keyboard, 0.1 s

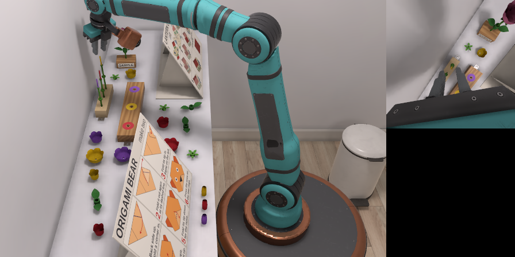R -349 829 1351, -19 97 17, 68 0 73, 26. Base. Camera 1048, 0 67 74, 100 0 0

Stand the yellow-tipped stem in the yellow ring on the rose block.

> a1 f9 w2
